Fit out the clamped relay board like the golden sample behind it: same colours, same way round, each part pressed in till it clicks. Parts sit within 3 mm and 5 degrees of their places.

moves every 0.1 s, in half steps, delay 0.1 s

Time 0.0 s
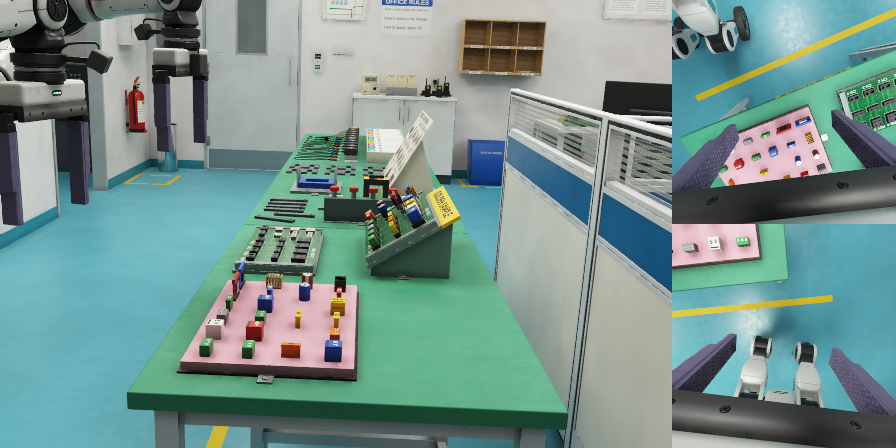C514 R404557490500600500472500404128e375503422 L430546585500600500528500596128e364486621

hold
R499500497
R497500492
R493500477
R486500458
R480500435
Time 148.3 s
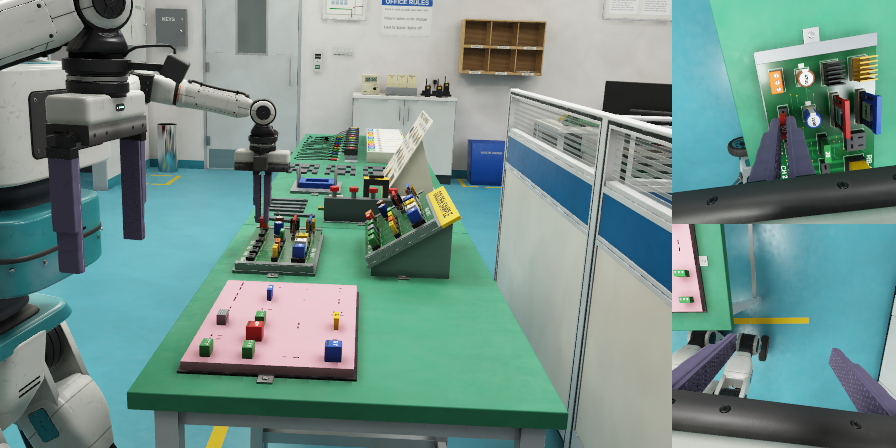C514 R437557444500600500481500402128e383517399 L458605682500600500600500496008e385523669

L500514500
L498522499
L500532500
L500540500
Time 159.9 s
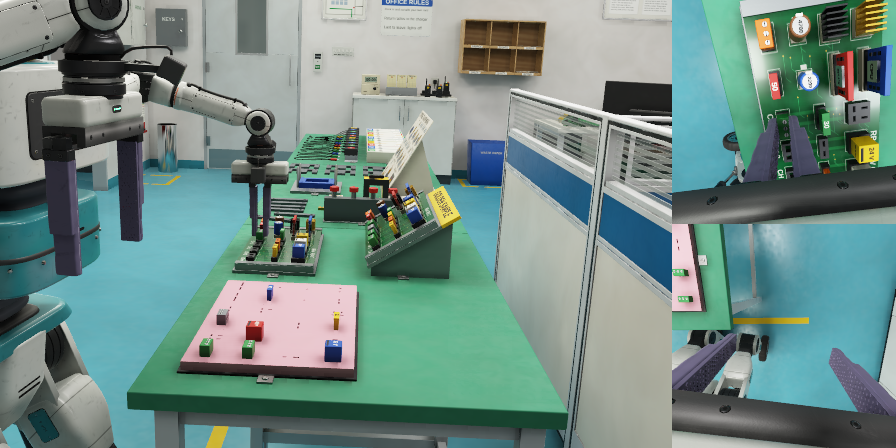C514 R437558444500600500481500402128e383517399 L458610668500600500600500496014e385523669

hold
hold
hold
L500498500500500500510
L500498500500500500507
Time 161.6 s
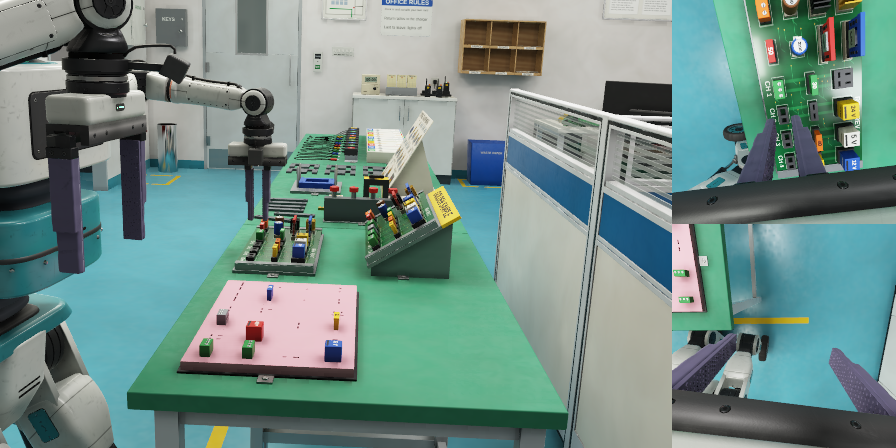C514 R437557444500600500481500402128e383517399 L457597650501600500600499496021e385523669

L497500366
L497500366
L496502365
L497502366
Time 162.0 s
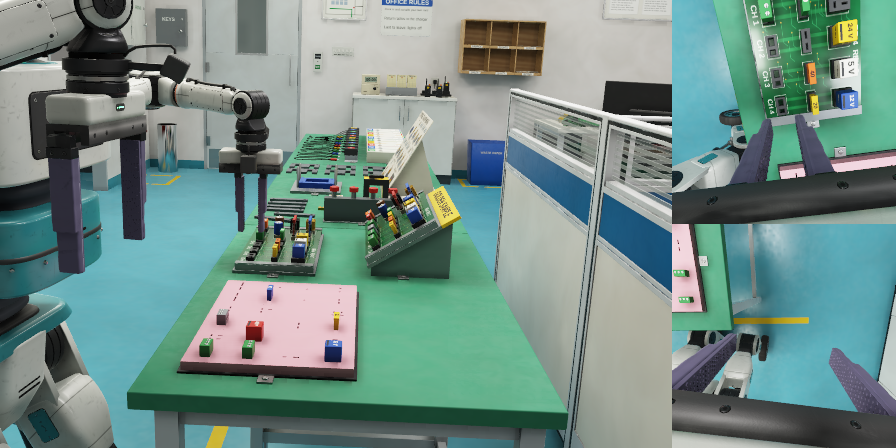C514 R437557444500600500481500402128e383517399 L457597622500600501600500496031e401528668

L497500366
L497500366e622538453
L497500366
L497500366
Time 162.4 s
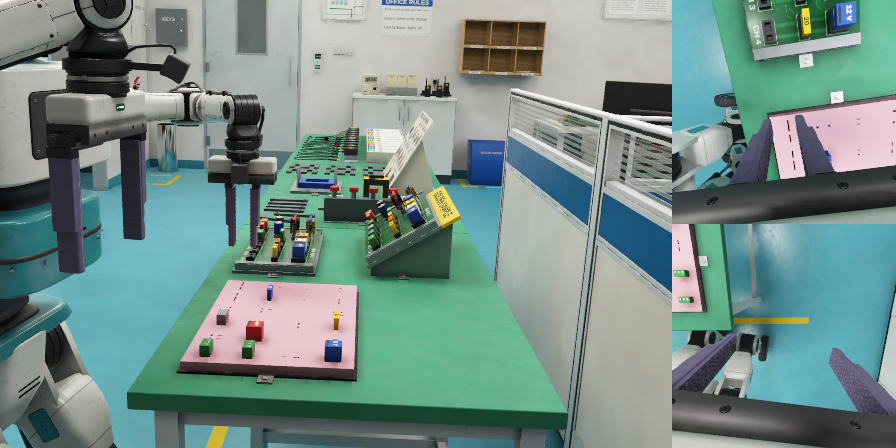C514 R437557444500600500481500402128e383517399 L456597593500600501600500496031e427537658

L497502366
L497500366
L496500368e593516381
L497504375
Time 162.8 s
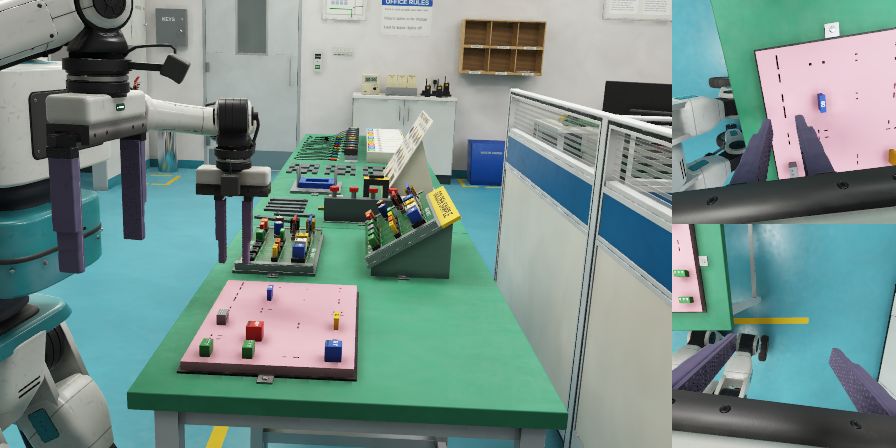C514 R437557444500600500481500402128e383517399 L455597564500600501600500496031e451543634

L498512390
L496524419
L498534448
L499534474
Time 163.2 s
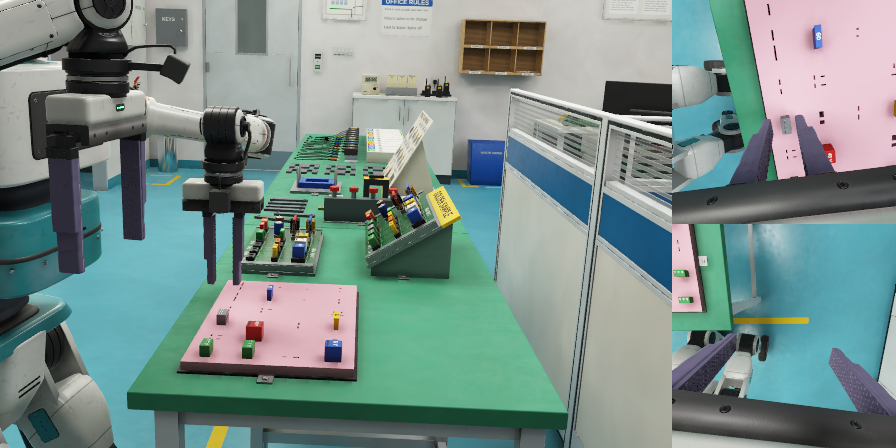C514 R437557444500600500481500402128e383517399 L455601543500600501600500496031e459546616

L500530493
L501520498
L500510500
hold
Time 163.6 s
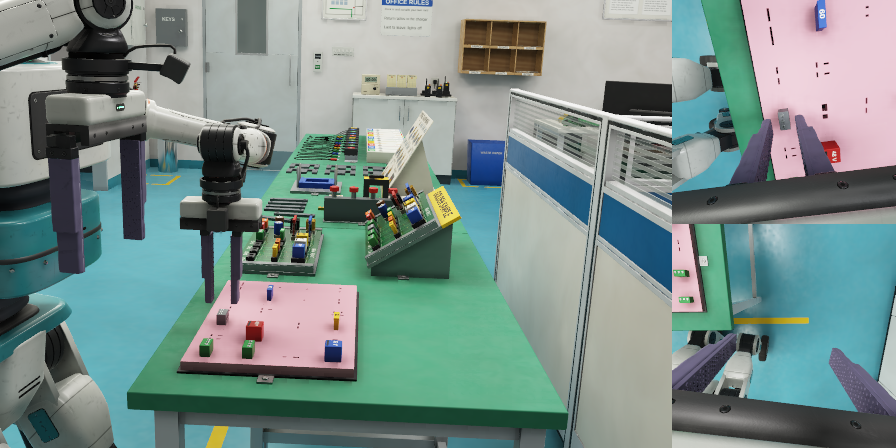C514 R437557444500600500481500402128e383517399 L455606541500600500600500496031e459549615

hold
L502514501500500500493
L502528501
L500532500
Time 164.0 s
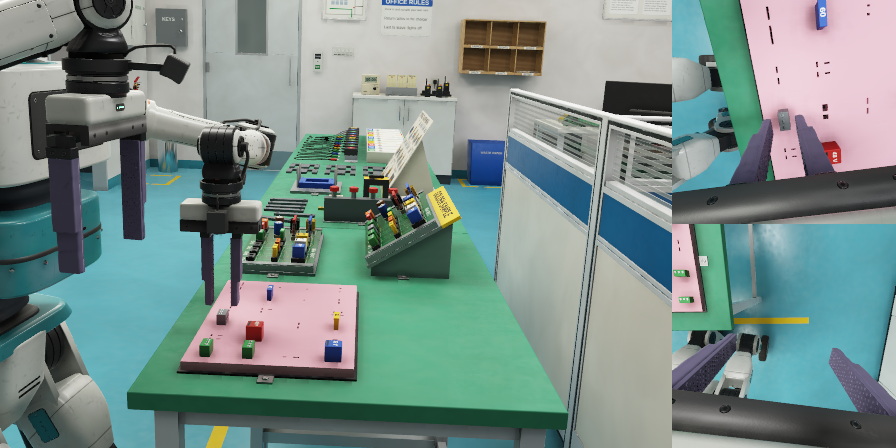C514 R437557444500600500481500402128e383517399 L455609541500600500600500496031e458550615

L498526499
L500516500
L500504500
hold
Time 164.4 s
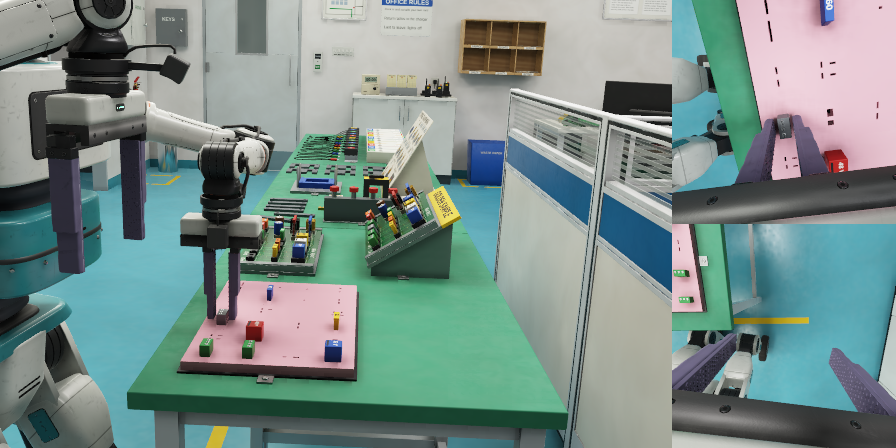C514 R437557444500600500481500402128e383517399 L455613541500600500600500496024e458552616

L500498500500500500475
hold
L500500500
hold
hold
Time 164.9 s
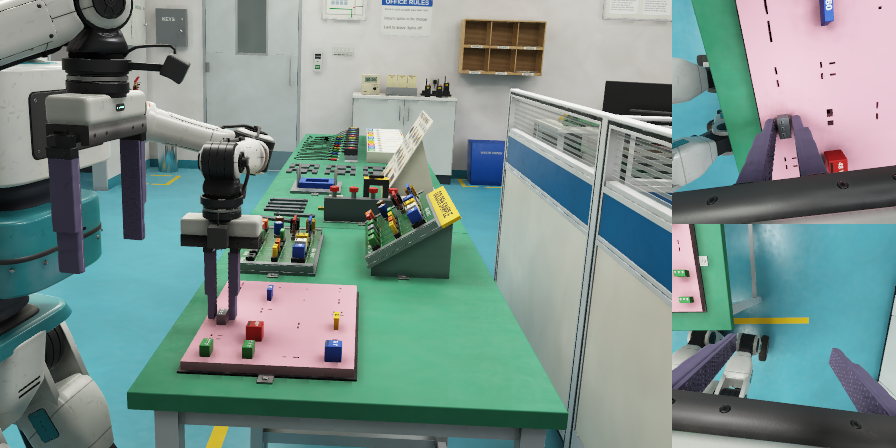C514 R437557444500600500481500402128e383517399 L455613541500600500600500496015e458552616

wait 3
L500490500
L500476500
L500458500
L501446503500498500500
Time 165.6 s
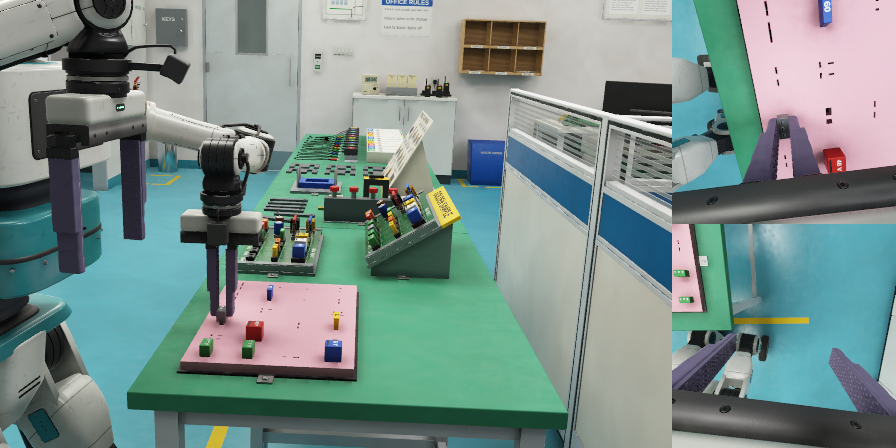C514 R437557444500600500481500402128e383517399 L455611541500600500600500496014e458551616

L500442516500486500500
L500444535502472501500
L501454566502450501500e482470562
L502470592500430500500
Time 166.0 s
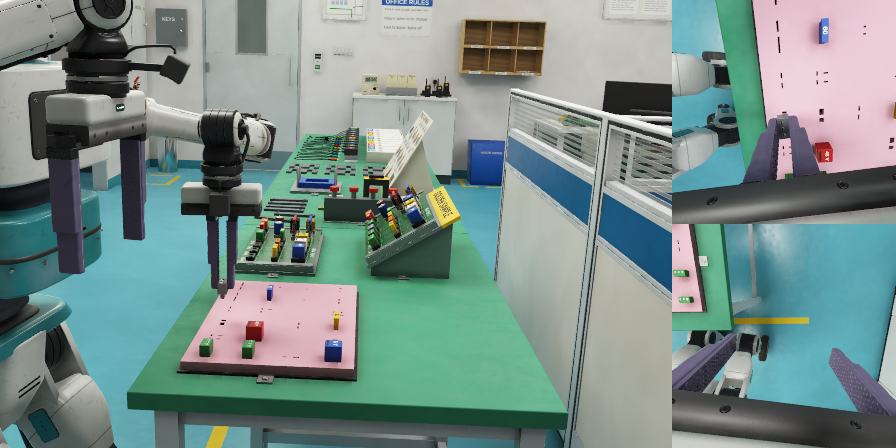C514 R437557444500600500481500402128e383517399 L455597546500600500599500511014e457544622

L502486610499414502500
L502496619501406503500
L504500623502404501500
L503500625502404501500
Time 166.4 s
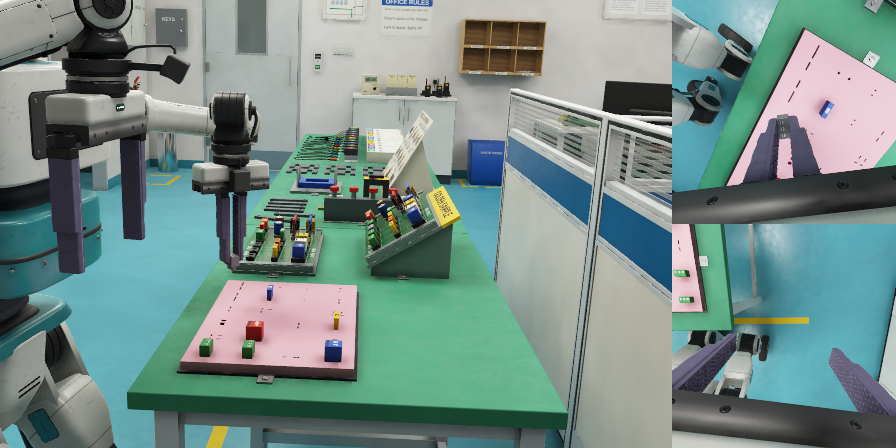C514 R437557444500600500481500402128e383517399 L455594570500600499572501570014e441540647

L502500624502402501500
L502500624502402501500
L503500625502402501500
L503500625502402501500
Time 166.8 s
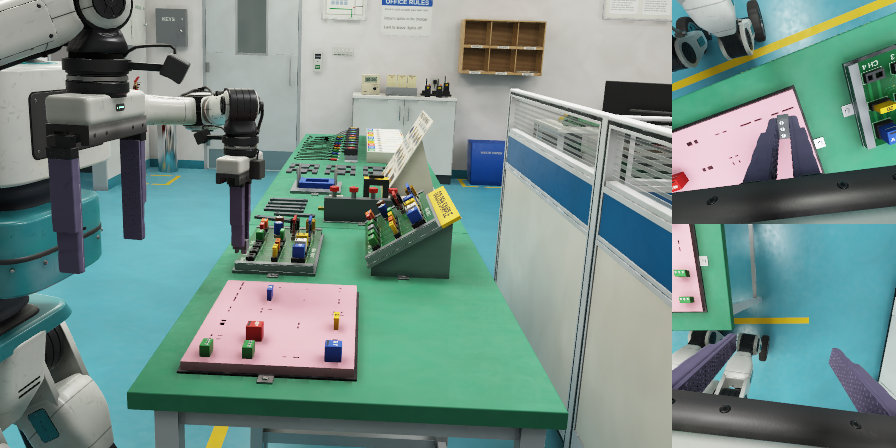C514 R437557444500600500481500402128e383517399 L456594594500600499515501599014e422536661

L503500625503404499500
L503500625501404498500
L503500625500402500500e411474513
L503500625500404500500e431478503
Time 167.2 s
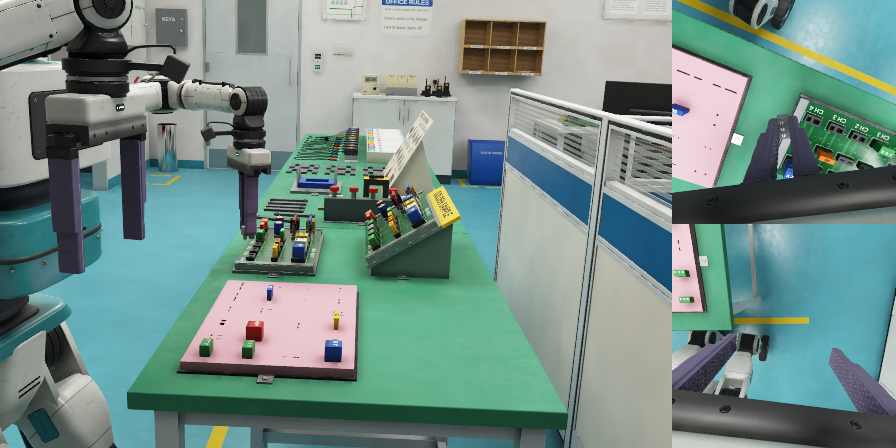C514 R437557444500600500481500402128e383517399 L457594625500600499437500578014e393526669

L503504618502408501500e446480501
L502510610503414499500e462484498
L502522587503432499500e475492499
L500532563503452499500e491498499
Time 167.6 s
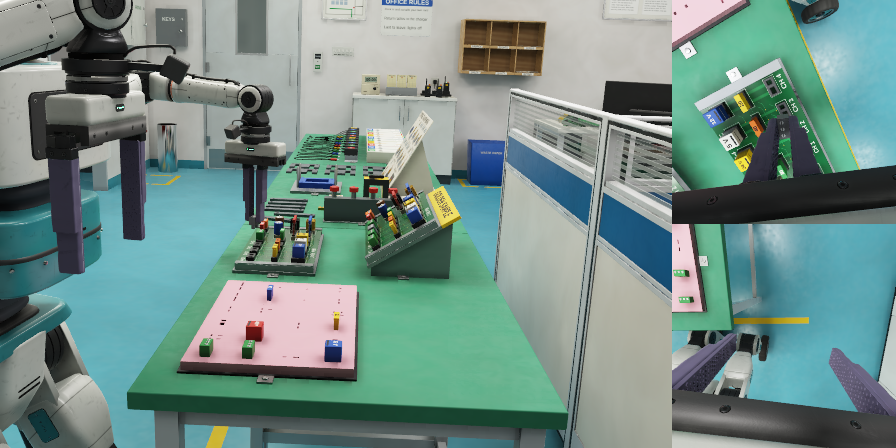C514 R437557444500600500481500402128e383517399 L457596649500600499402500522014e384522669

L500538535502474501500
L502536513500490500500
L501528503
L500520500
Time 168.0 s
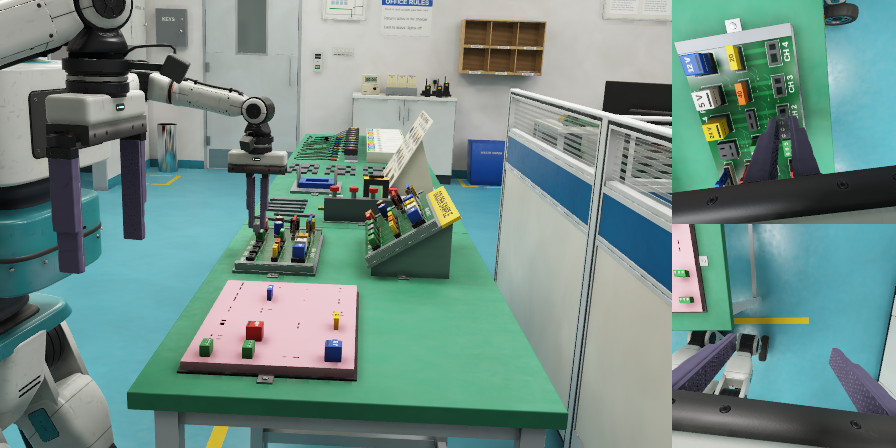C514 R437557444500600500481500402128e383517399 L457604656500600500400500504014e385522669

L501512498
L500506500
L500502500
hold
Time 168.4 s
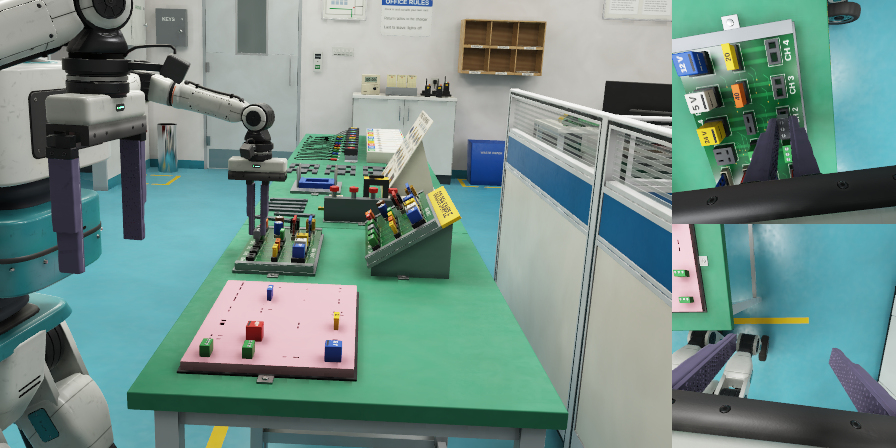C514 R437557444500600500481500402128e383517399 L457606656500600500400500504014e385522669

hold
L501504498
L501506498
L499510497
L498514499500498500500
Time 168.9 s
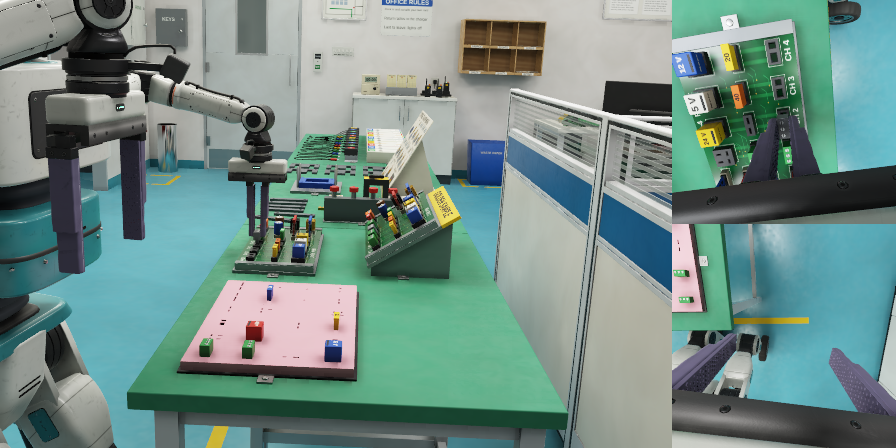C514 R437557444500600500481500402128e383517399 L457607656500600500400500504014e386522669

L500520500
L500526500
L500528500
L500538500
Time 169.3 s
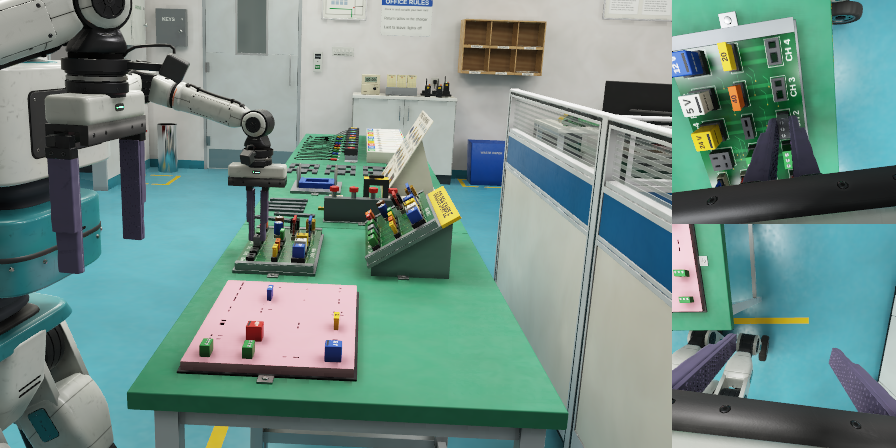C514 R437557444500600500481500402128e383517399 L457609656500600500400500504014e386522669

hold
L499538502
hold
hold
L500518500
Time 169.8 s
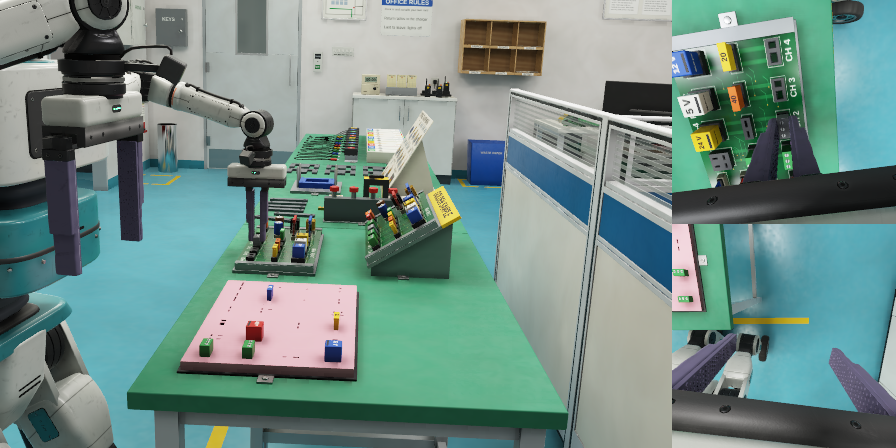C514 R437558443500600500481500402128e383517399 L457610656500600500400500503014e386522669

L500502500
L500498500
hold
hold
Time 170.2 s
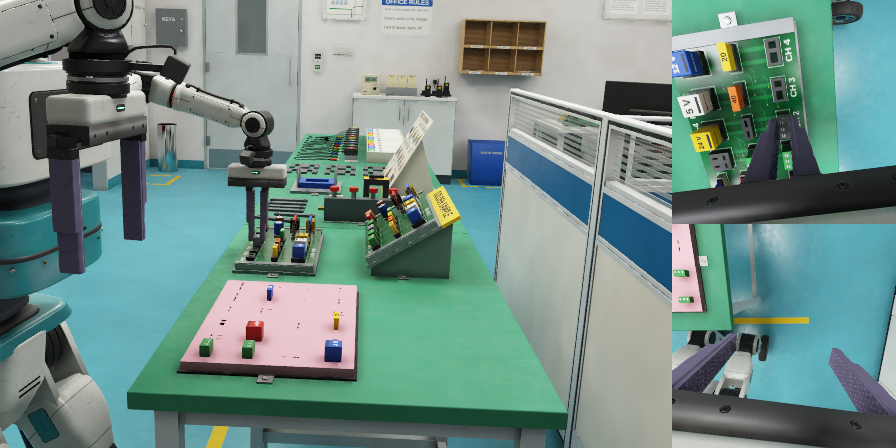C514 R437558444500600500481500402128e383517399 L457610656500600500400500503014e386522669

hold
L500498500500500500510
L500498500500500500507
hold
hold
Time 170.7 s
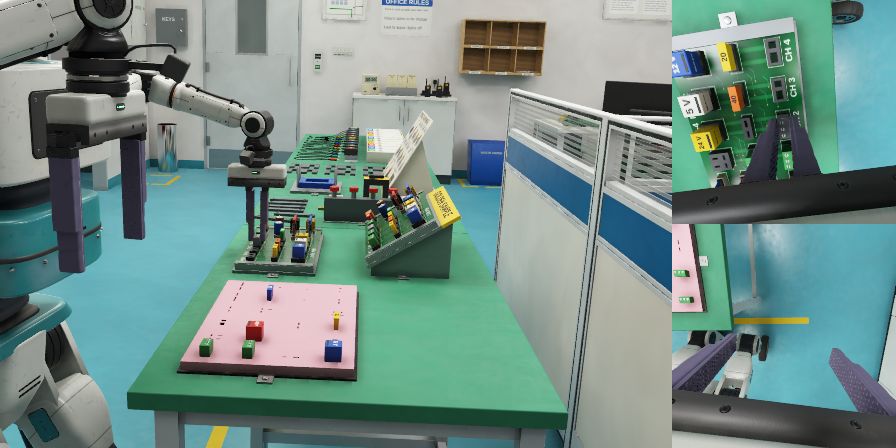C514 R437557444500600500481500402128e383517399 L457610656500600500400500503024e386522669

L500498500
L500490500
L500478500500502500500
L500464496500504500500
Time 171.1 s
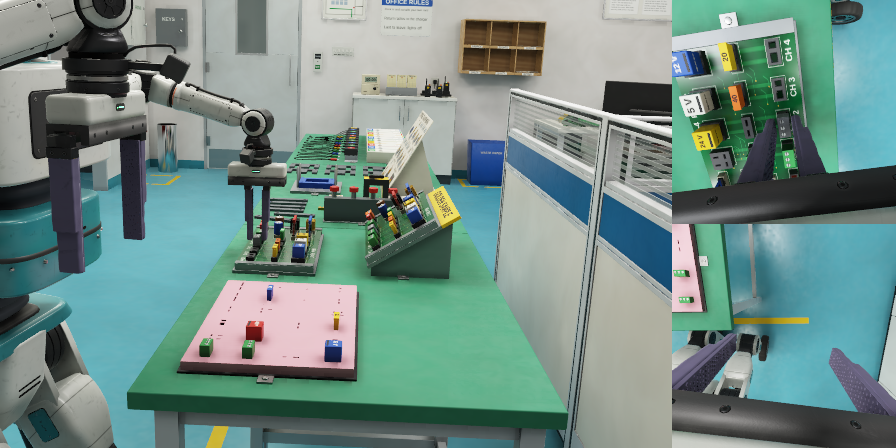C514 R437557444500600500481500402128e383517399 L457608656500600500400500504021e385522669

L499456486500508500500
L499458462500522500500
L498468436500540500510
L498482408500556500500
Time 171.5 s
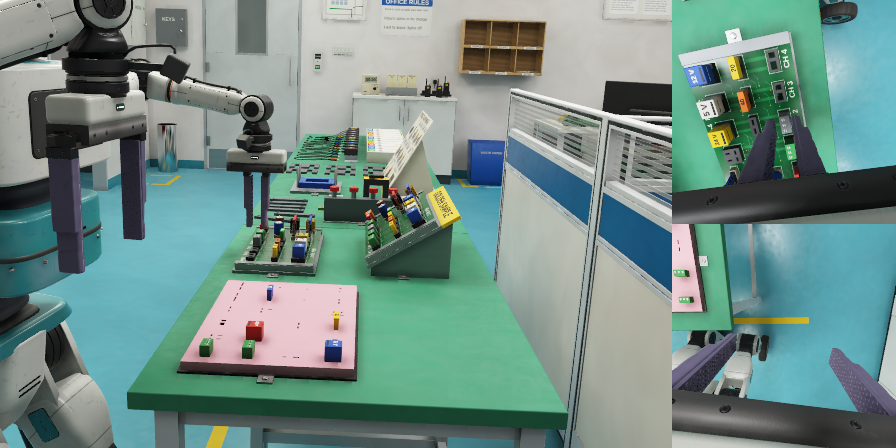C514 R437557444500600500481500402128e383517399 L457599650500600500401500516021e385522669

L499494388500568500500
L497500378499574502500
L497500375499576502500
L495502374500576500500
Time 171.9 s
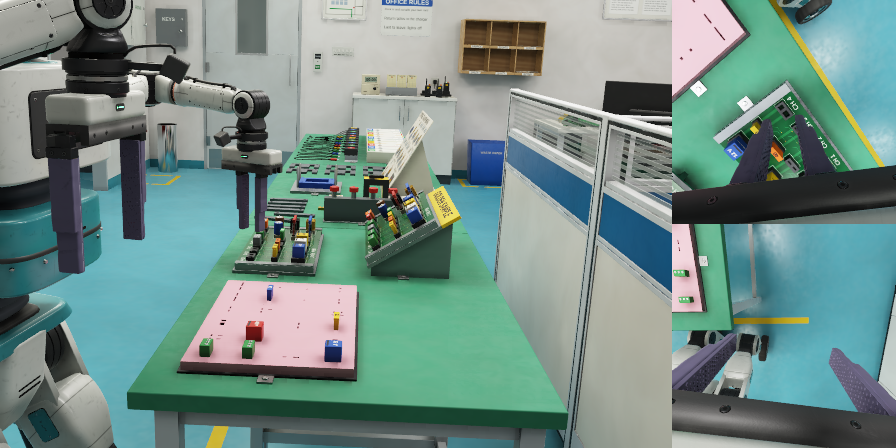C514 R437557444500600500481500402128e383517399 L457597626500600500422500563031e397526669

L495502374500576500500
L498500373499578502500
L498500373499578502500e618544453
L498500373498576499500e619536435
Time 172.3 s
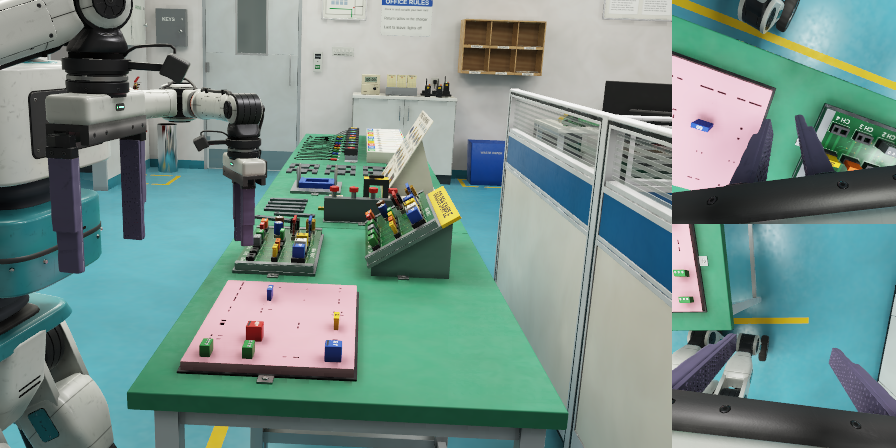C514 R437557444500600500481500402128e383517399 L456597598500600501470499595031e422536661

L497500375498576499500e615530422
L497500375499576502500
L496500372499576502500
L496500372498578499500
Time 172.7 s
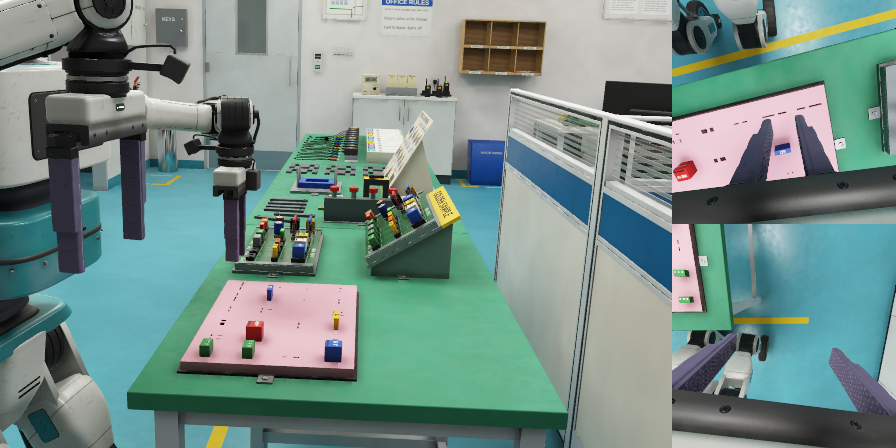C514 R437557444500600500481500402128e383517399 L455597574500600501520499598031e441541647

L496500372498578499500
L496500372497576501500
L496502372499576502500e551484377
L496500372498576499500e540468377
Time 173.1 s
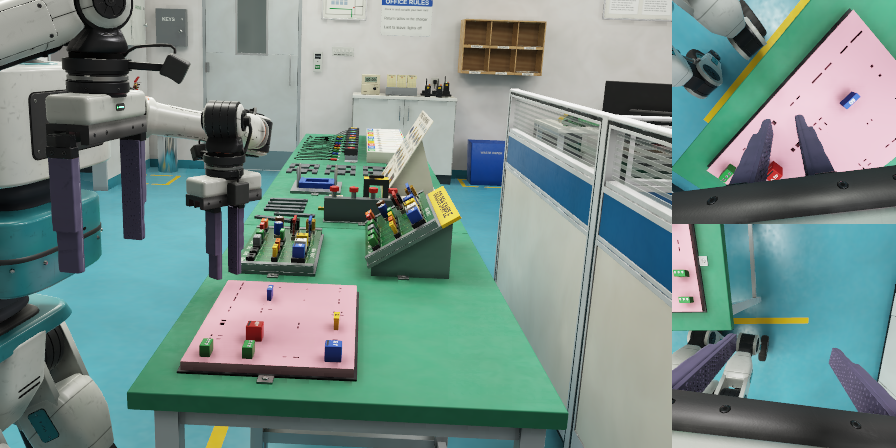C514 R437557444500600500481500402128e383517399 L454597543499600500576500565031e461543613

L497500375498576499500e526476381
L496504384498572499500e513490391
L498512397497562501500
L499524423497546501500
